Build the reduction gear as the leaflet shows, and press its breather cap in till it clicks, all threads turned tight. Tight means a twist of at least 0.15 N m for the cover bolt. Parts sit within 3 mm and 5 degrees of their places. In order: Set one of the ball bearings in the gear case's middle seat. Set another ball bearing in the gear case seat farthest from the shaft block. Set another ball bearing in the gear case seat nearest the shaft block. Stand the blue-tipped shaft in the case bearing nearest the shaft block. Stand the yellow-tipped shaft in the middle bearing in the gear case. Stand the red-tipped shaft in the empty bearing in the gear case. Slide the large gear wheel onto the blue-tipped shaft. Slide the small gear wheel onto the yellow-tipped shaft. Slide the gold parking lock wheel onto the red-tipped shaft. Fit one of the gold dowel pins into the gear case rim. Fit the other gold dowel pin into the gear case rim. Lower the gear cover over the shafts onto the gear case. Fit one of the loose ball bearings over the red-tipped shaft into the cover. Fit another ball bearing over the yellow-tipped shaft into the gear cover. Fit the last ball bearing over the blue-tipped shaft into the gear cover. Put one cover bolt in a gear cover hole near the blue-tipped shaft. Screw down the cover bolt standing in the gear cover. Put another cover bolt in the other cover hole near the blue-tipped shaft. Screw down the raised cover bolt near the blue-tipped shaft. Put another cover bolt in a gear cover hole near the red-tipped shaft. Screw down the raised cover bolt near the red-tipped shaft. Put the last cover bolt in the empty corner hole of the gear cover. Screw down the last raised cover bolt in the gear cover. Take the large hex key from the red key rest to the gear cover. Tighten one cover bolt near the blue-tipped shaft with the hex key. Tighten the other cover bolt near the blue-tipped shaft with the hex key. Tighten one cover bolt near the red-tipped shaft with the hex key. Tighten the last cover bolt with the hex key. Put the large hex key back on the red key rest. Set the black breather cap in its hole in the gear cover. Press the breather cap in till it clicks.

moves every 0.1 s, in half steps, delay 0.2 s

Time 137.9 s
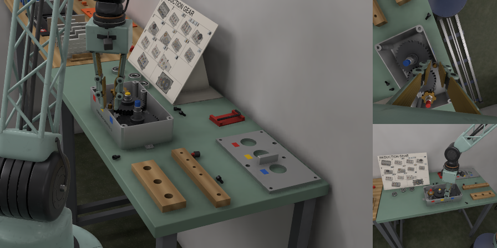C528 R451692651500600500400500507027e438522569

R518476519500468500500
R521482519498464501500
R522488521500464500500
R523494520500464500500
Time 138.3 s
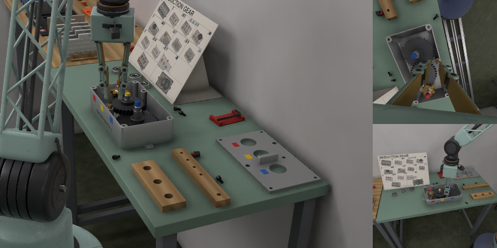C528 R454684654500600500401500488027e439521567

R521494519500464500500
R521496519502464499500
R519498518502464499500
R519498518502464499500
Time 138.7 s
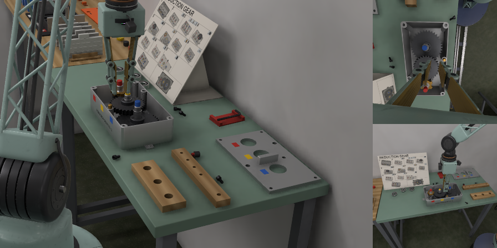C528 R459683658499600500408499461027e442522570

R518500516502464499500
R518498516502464499500
R518500516500464500500
R518502516500464500500
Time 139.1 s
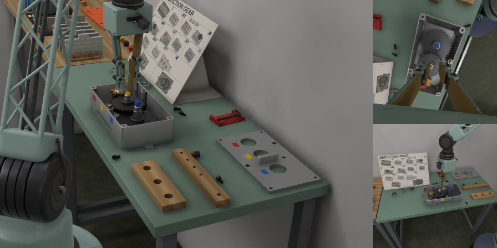C528 R462682661499600500420499440027e443523572

R518500516502466499500
R518498516502466499500
R517500515502464499500
R518502516502464499500
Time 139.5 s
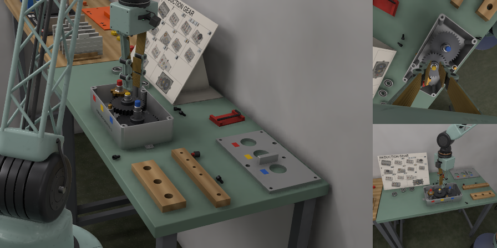C528 R466682665499600500440499420026e445525575

R518500516502464499500
R518500516500464500500
R517500518500464500500
R518500519502464499500
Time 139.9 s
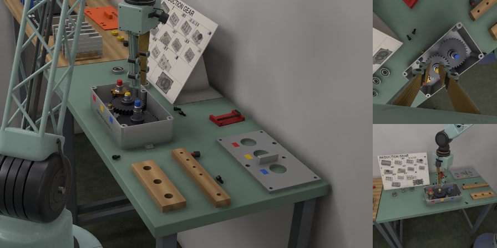C528 R470682669499600500464500407027e447527577

R518500516502464499500
R520502515502464499500
R522504518500464500500
R521504519500466500500
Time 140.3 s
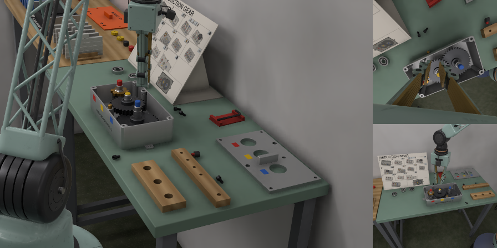C528 R474682672499600500492500400027e449528580

R521506519502466499500
R521506519502464499500
R522510521502466499500
R519514518502472499500
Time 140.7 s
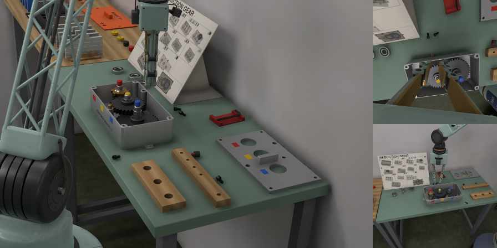C528 R479683677499600500519500402027e452531584

R516514513502478499500
R509520508502486499500
R504522505500492500500
R501518502
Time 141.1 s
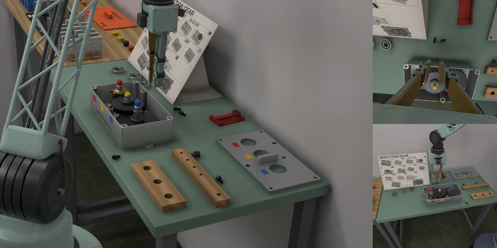C528 R483686681499600500542500409027e455534589

R503510500
R500502500502500499500
R500500500
hold
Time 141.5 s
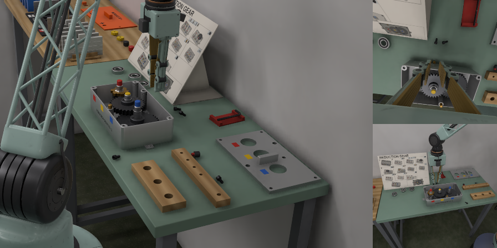C528 R484689681499600499544500410027e455536590

hold
R500526500500500500503
R500552500
R500570500
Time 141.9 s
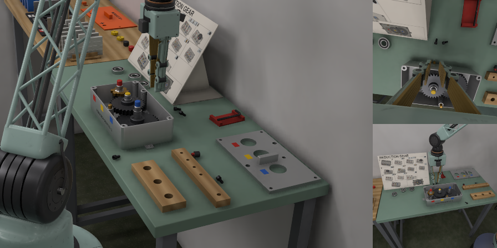C528 R484689681500600500544500410027e455535590

R500568500
R500558500
R500544500
R500524500
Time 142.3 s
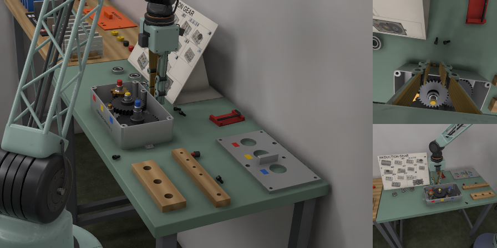C528 R484703681500600499544500410030e457540597

R500514500
R499506498
hold
hold
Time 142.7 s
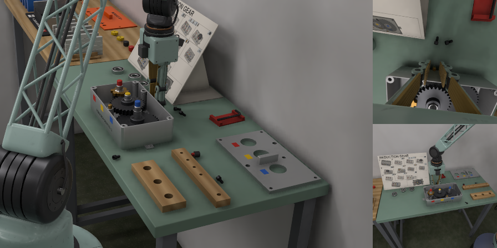C528 R484709681500600500544500410030e458543600

R500500500500500500471
hold
hold
hold
hold
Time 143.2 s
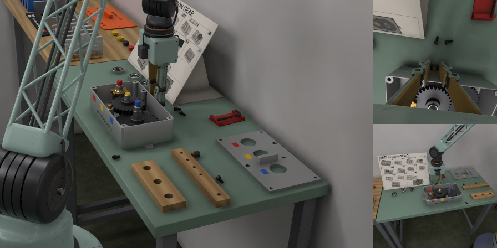C528 R484710681500600500544500410019e458543600

hold
R500496500
R503478500
R503454500
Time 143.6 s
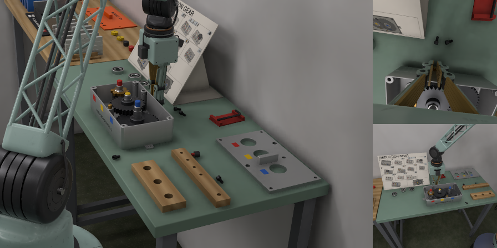C528 R484710681500600500544500410010e458543600

R504430502
R504414505
R499410506
R490418510
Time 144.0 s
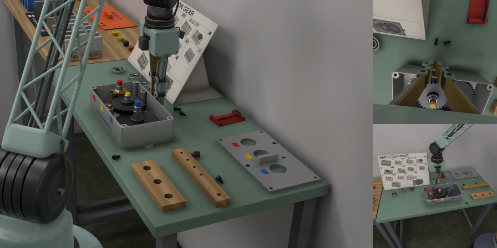C528 R484698681500600500544500410010e457537593

R474454516
R462492520
R465518517
R473522511
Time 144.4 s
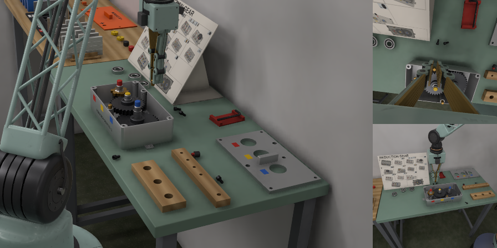C528 R482684683500600500544500410010e454534589

R487516506
R494510502
hold
hold
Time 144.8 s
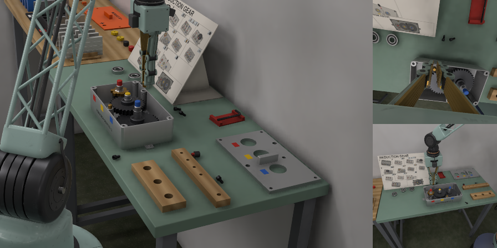C528 R476688686500600499544499410010e451536592

R500500500
hold
R500502500
R500504500
R498506501
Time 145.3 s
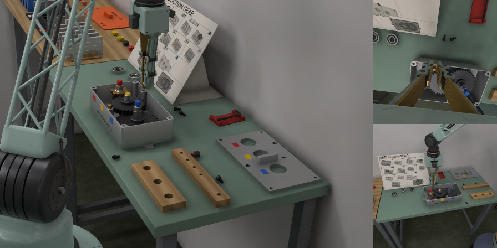C528 R476689686500600500544500410010e452536592

R498506501
R500508500
R500508500
R500508500
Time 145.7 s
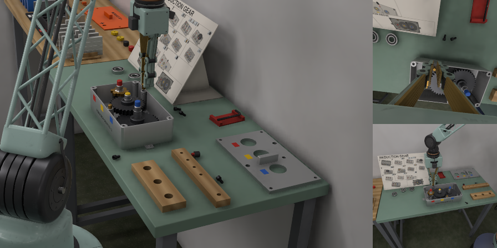C528 R476690686500600500544500410010e452537593

R500508500
R500508500
R500508500
R500508500
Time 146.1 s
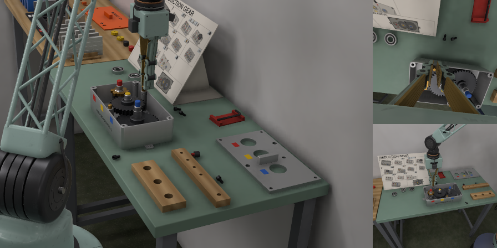C528 R476692686500600500544500410010e452537594

R500506500
R500504500
hold
hold
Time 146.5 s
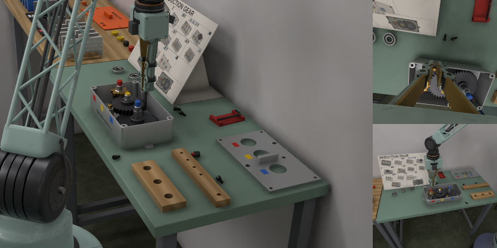C528 R476693686500600500544500410010e452538595

R500502500500500500516
hold
hold
hold
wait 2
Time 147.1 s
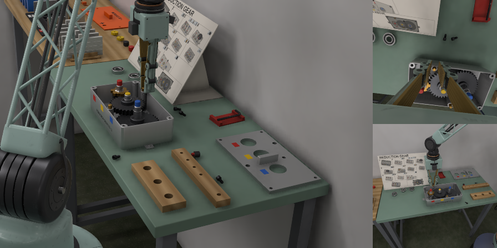C528 R476693686500600500544500410027e452538595

R502484499
R503456498500502500500
R517440486500512500500
R536448471500528500500
